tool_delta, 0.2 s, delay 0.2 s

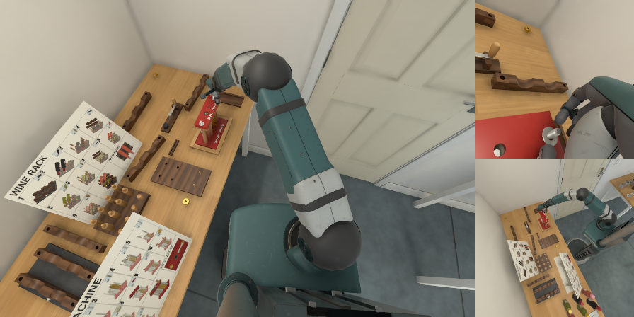R -107 751 683, 0 100 0, -39 0 92, 19, tips 17 23 107, 17 70 108, 6 44 68. Base. Head 4 64. Camera 929, 0 90 44, 100 0 0

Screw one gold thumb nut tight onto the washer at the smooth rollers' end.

R500500487500500500501t500500500i500500499m500500506 B500500500
